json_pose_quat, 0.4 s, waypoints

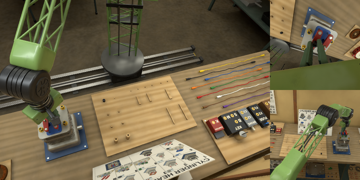R 1079 -279 230, 0 0 -100, 83 -56 0, 15. Base. Camera 1339 -40 864, -53 9 -85, 4 100 9
{"arm": {"position": [1.079, -0.279, 0.230], "rotation": [0.000, 0.884, 0.468, 0.002], "gripper": 0.015}, "base": [0.000, 0.000, 0.000]}

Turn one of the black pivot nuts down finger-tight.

{"arm": {"rotation": [0.000, 0.899, 0.439, 0.002], "gripper": 0.000}}
